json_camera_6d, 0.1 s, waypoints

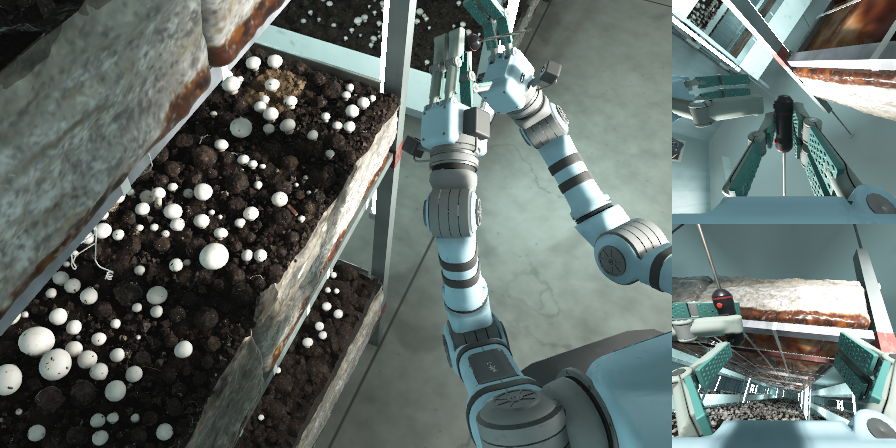R 186 -284 1048, -66 -54 -52, 34 -83 44, 120. L 165 -239 986, 6 -97 22, -74 -19 -65, 20. Camera 2116, 0 -61 -79
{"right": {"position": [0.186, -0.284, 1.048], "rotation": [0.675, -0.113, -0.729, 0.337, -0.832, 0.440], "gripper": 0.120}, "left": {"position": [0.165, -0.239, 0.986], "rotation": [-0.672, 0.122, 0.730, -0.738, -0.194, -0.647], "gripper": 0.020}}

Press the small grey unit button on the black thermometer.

{"right": {"position": [0.176, -0.292, 1.040], "rotation": [0.671, -0.119, -0.732, 0.331, -0.835, 0.440], "gripper": 0.120}, "left": {"position": [0.164, -0.239, 0.985], "rotation": [-0.677, 0.123, 0.726, -0.734, -0.195, -0.651], "gripper": 0.013}}
